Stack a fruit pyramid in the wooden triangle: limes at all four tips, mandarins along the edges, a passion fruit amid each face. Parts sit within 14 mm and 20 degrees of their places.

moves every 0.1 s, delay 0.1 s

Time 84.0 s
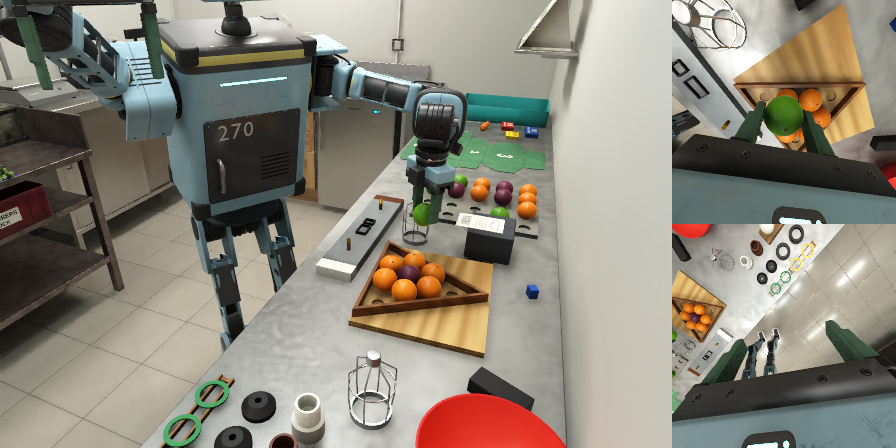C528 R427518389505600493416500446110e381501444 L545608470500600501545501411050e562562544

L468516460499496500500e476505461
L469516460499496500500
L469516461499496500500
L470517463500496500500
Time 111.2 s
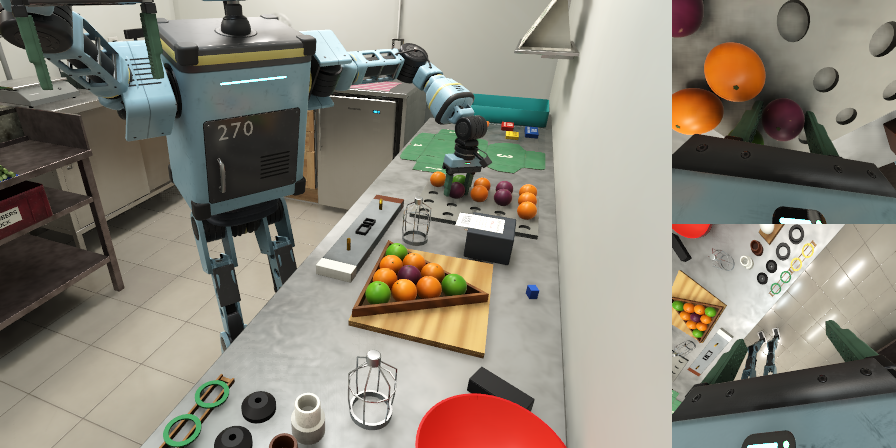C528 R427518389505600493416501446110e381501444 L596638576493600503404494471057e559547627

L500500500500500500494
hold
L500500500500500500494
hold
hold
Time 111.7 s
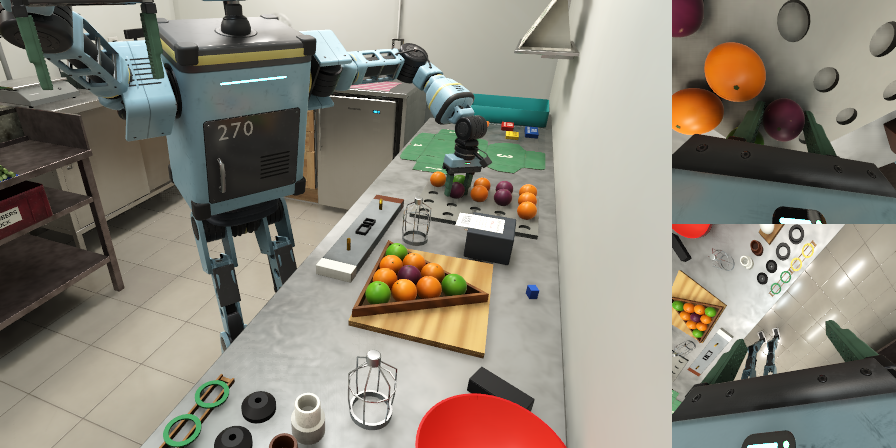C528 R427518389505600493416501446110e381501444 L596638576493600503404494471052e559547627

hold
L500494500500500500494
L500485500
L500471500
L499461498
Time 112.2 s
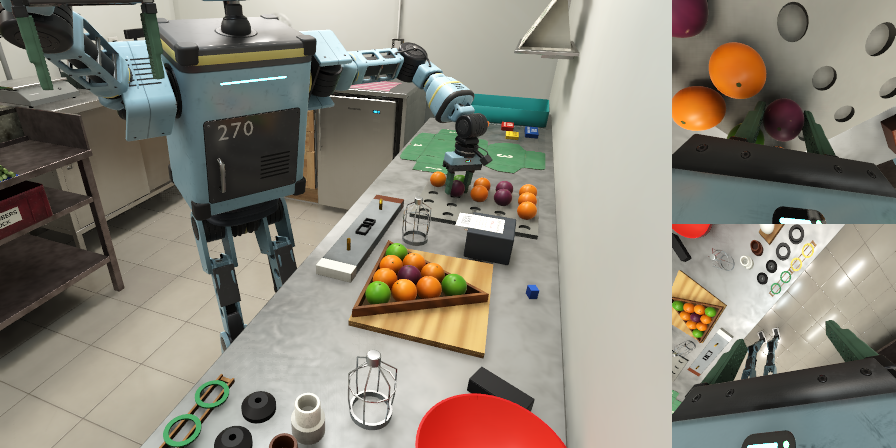C528 R427518389505600493416501446110e381501444 L596634576493600503404494471051e557545629

L494459485500500499500
L488465470
L483474457
L481481451500500500500
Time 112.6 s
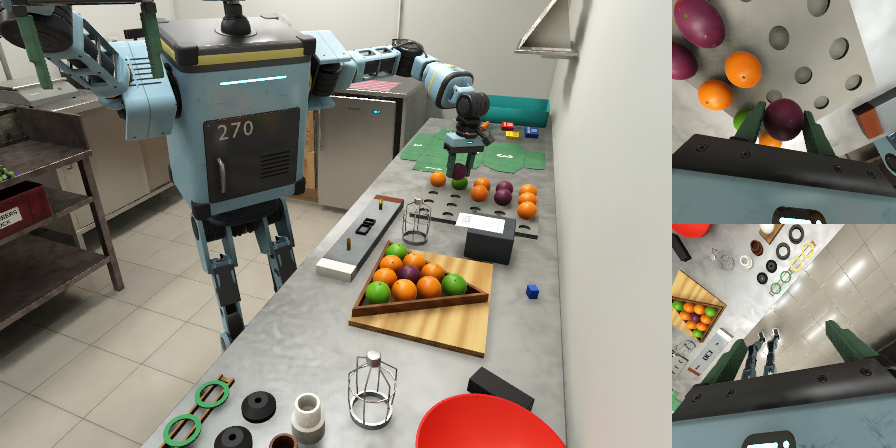C528 R427518389505600493416501446110e381501444 L593619569495600502404496471051e557544630

L480484449
L479485449499500499500
L478484449
L479484450
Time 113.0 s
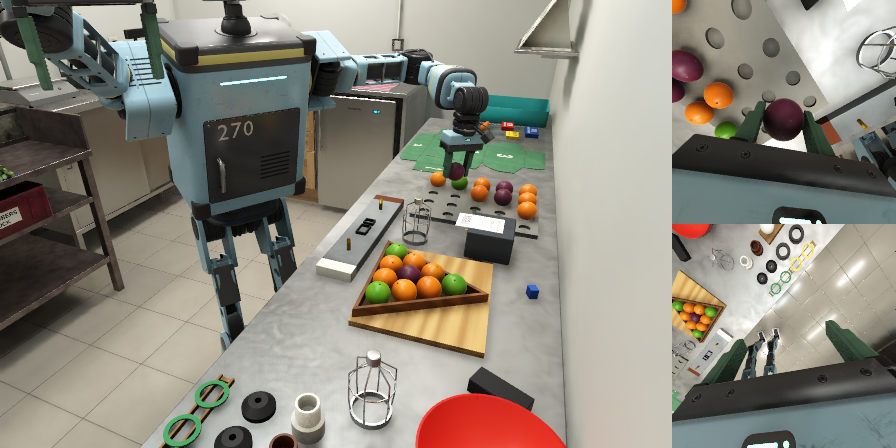C528 R427518389505600493416500446110e381501444 L583611545495600502404496471051e565551615

L479485449500500499500e515510458
L479485449
L479484449499500499500
L479487449499500499500
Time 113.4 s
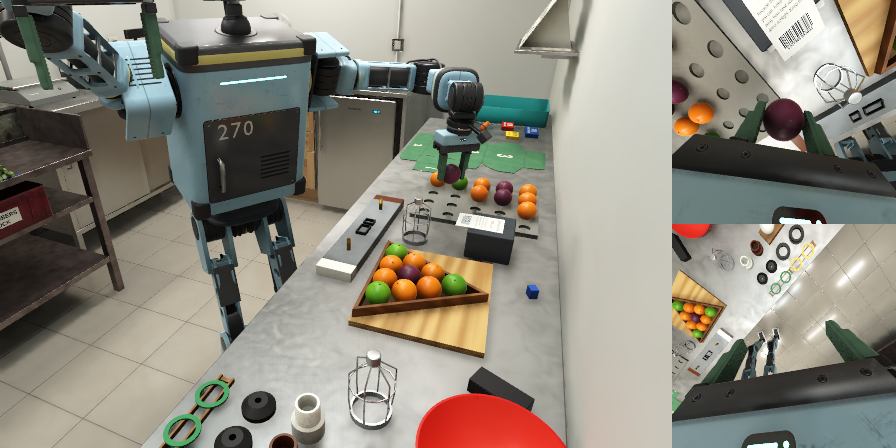C528 R427518389505600493416500446110e381501444 L575604526496600502404497471051e570554601

L479491448
L478496447499500499500
L478501448
L478505448499500499500
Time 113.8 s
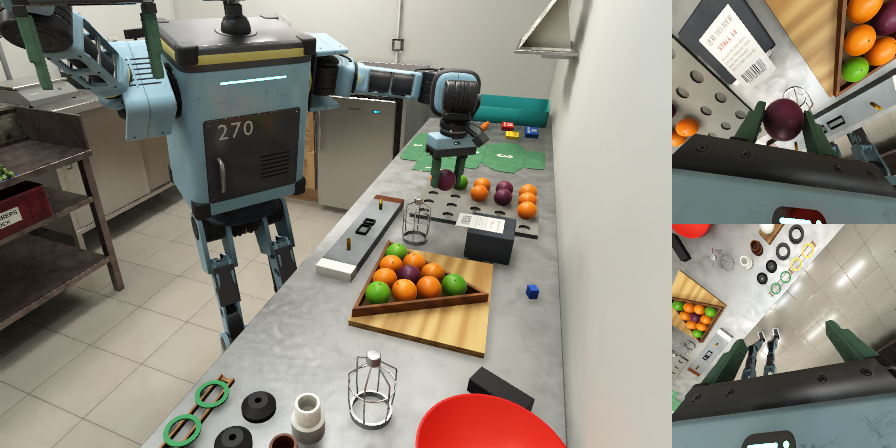C528 R427518389505600493416500446110e381501444 L564601501498600501404498471051e571559572

L478508448e490503448
L479509448499500499500
L479510448499500499500
L478510449
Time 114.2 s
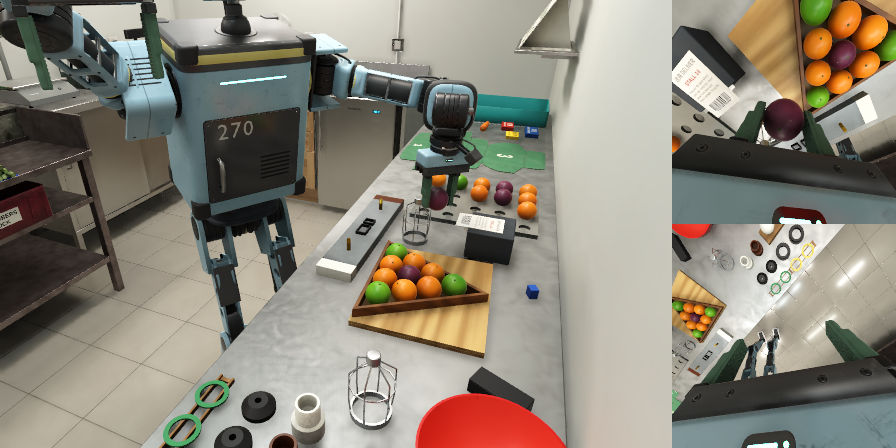C528 R427518389505600493416500446110e381501444 L556603481498600501404499471051e567560555

L478510449499500499500
L479510450
L482511456499500499500
L485511464499500499500
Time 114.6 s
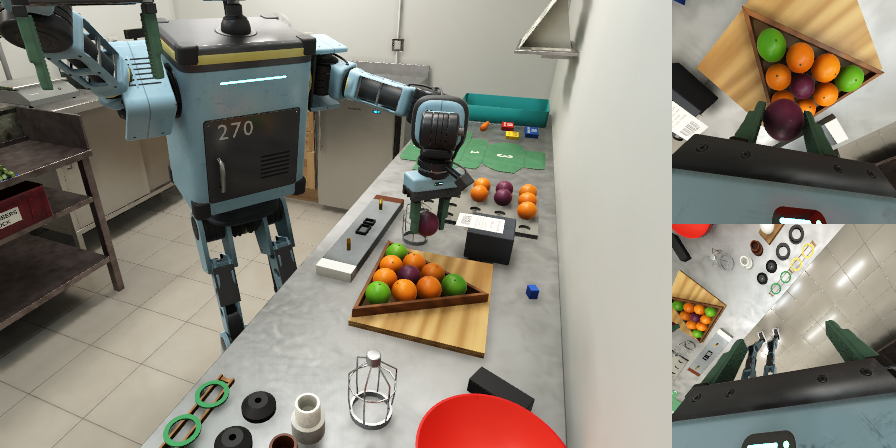C528 R427518389505600493416500446110e381501444 L547608459499600501404499471051e556561534

L491509475
L495506485
L498503493
hold
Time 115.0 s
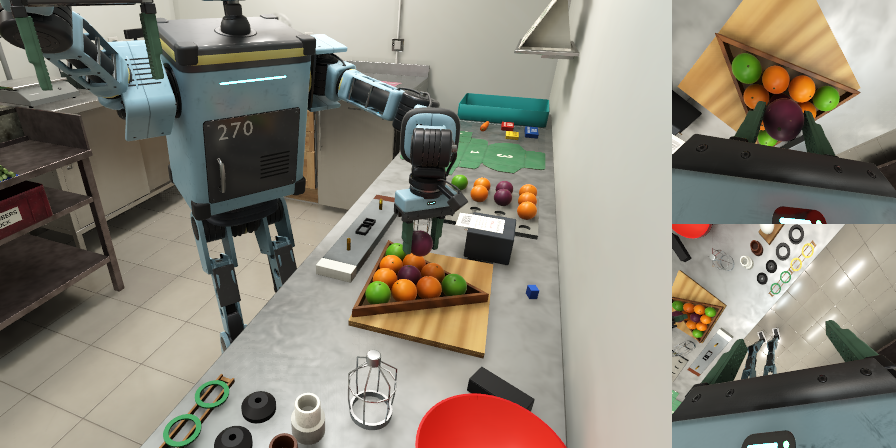C528 R427518389505600493416501446110e381501444 L542612447500600500404500471051e546562523

hold
L500505501
L500511501
L499520501
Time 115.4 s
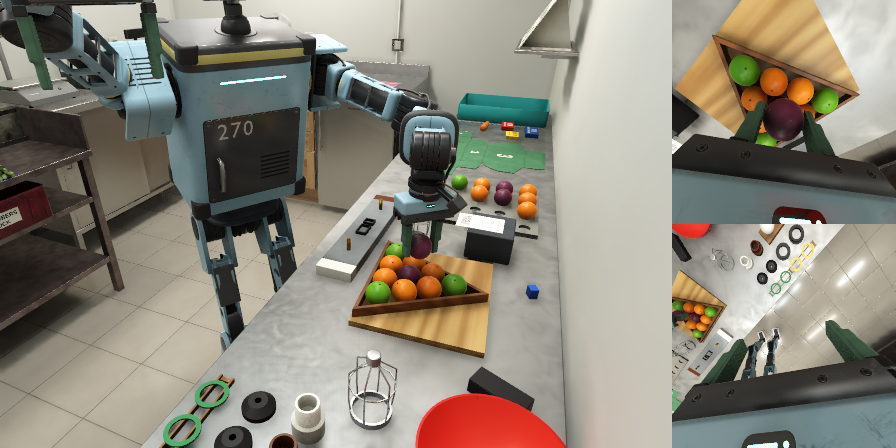C528 R427518389505600493416501446110e381501444 L542614447500600500404500471051e546563523

L498525500500501500500e498509500
L498525500
L499520500
L500514501
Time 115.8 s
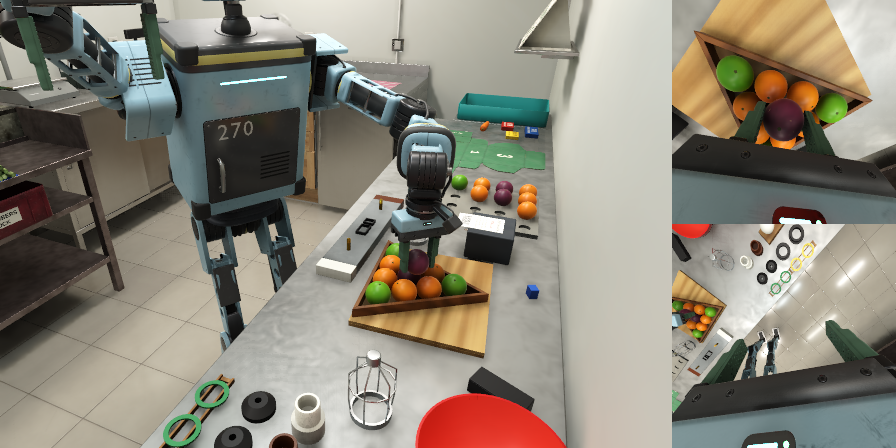C528 R427518389505600493416501446110e381501444 L541623447500600500404500472051e545566523

L500508501500500500515
L500505500
hold
L500501500
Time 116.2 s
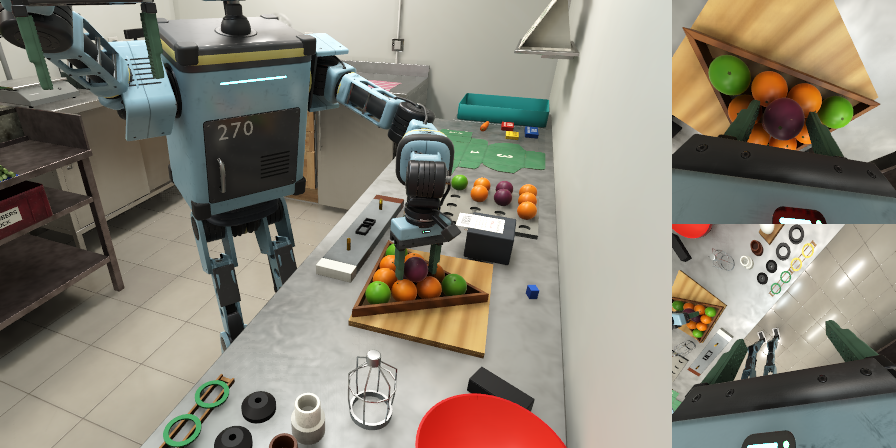C528 R427518389505600493416501446110e381501444 L541627447500600500404500472066e545568523

hold
hold
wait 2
L500494500
L500486500
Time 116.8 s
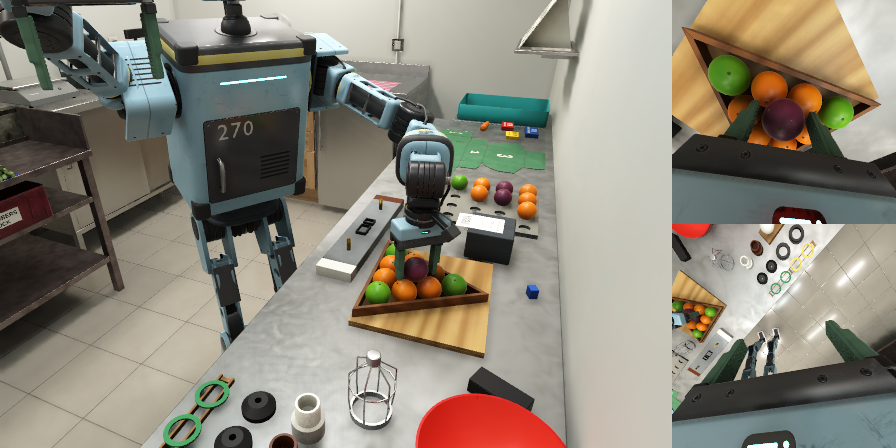C528 R427518389505600493416501446110e381501444 L541626447500600500404500471066e545568523

L501472501
L504464506
L515473520500500499500
L527489536500500499500e531495535
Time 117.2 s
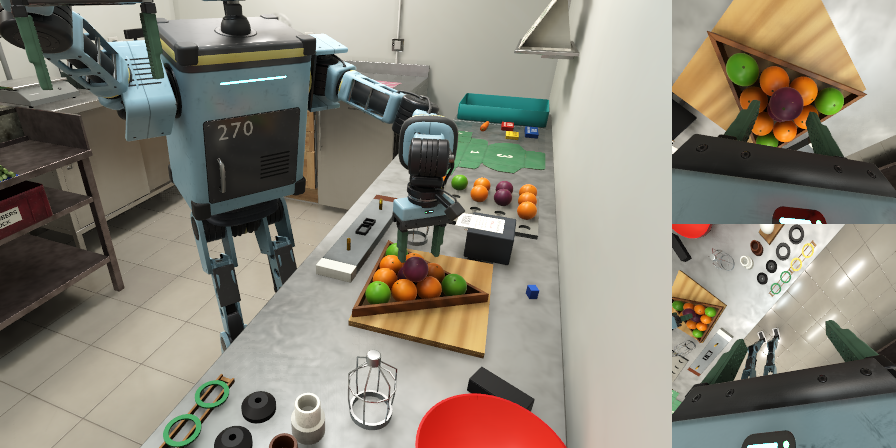C528 R427518389505600493416501446110e381501444 L544614451501600500404501472066e550564527

L533499545500500499500
L535501546499500499500
L533503545499500499500
L533503545500500498500
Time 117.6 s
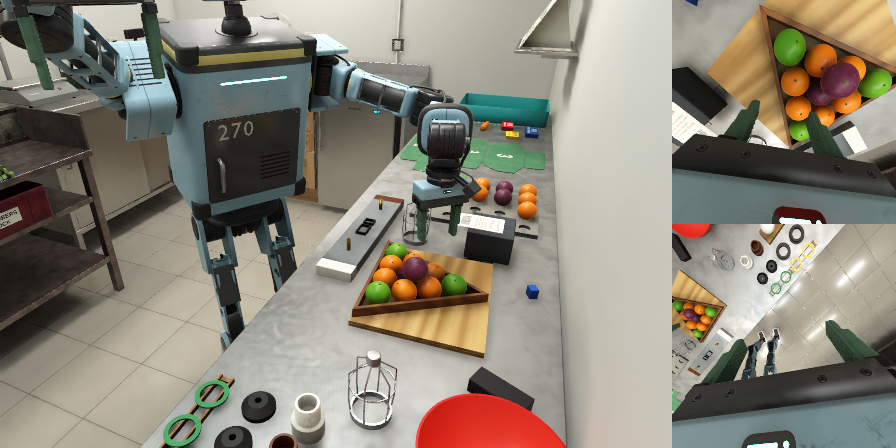C528 R427518389505600493416501446110e381502444 L557614468503600498404502471066e560564542

L533503545500500498500
L534503545e514495547
L534503546500500499500e511493547
L533502545499500498500
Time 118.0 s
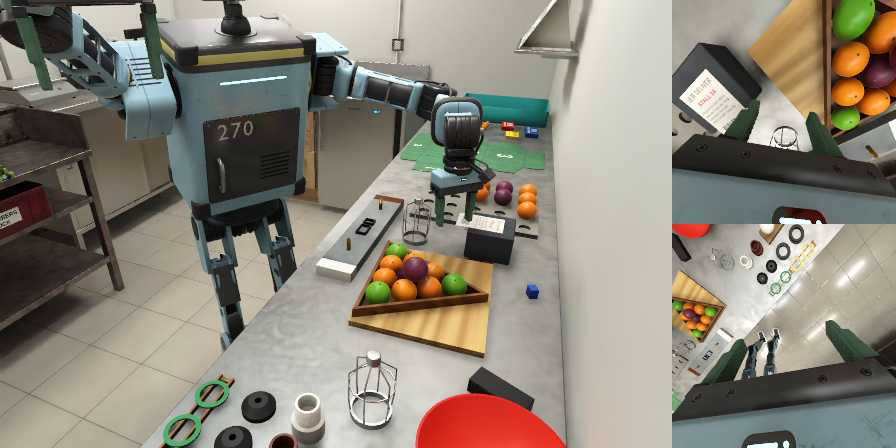C528 R427518389505600493416501446110e381501444 L571615487505600498404504472066e568563562

L533504545499500498500
L533503545500500498500
L534502545500500498500
R500500500 L534503545499500498500
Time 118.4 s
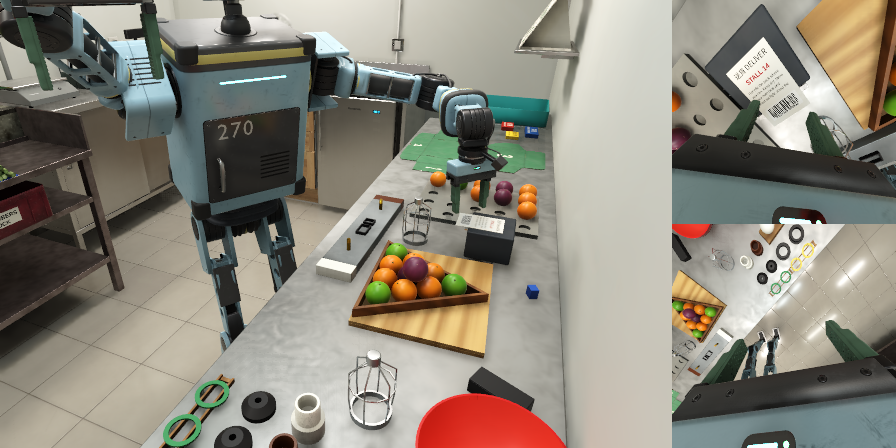C528 R427518389505600493416501446110e381501444 L585616507508600497404507472066e571561582

L533504545499500498500
L533505545
L534505545500499498500
L534505544499499498500
